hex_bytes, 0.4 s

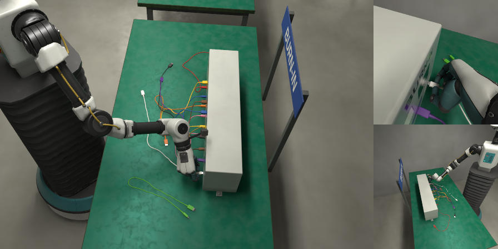R 88 1305 665, 43 90 -4, -12 1 -99, 2, tips 16 34 106, 18 57 109, 7 45 63, -10 43 55, -22 42 50. Base. Camera 1344, 3 82 57, 100 -3 0

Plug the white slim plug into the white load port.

80C8048097D480A7ECFFF8128437E38067D87E380080080080280180F80880080C800800800
